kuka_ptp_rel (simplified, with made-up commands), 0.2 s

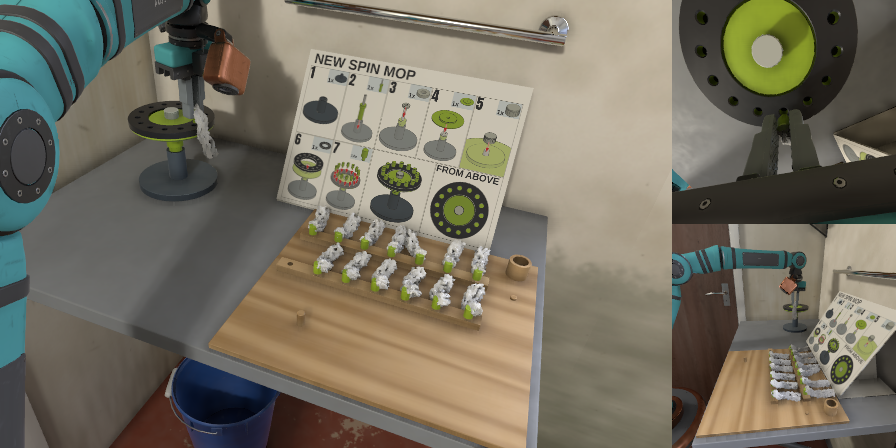R joints -12 20 71 1 88 121, 840 176 176, 1 3 -100, 95 -32 0, 13. Camera 53 -305 545, 80 20 -56, 28 -96 7

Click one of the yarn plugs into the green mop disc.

PTP_REL {A1 0.01, A2 -0.13, A3 0.69, A4 0.19, A5 -0.92, A6 -0.05}
GRIP(0.2)
